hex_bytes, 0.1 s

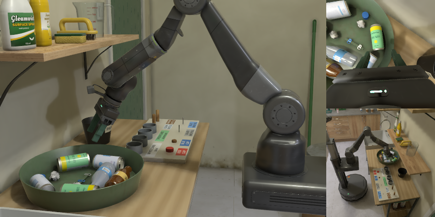R -253 408 1272, -51 86 -3, -38 -20 90, 63. Base. Camera 538, 0 24 97, 100 1 0

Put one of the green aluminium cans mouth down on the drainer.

8557F48AB8097F67DA6CC800800800
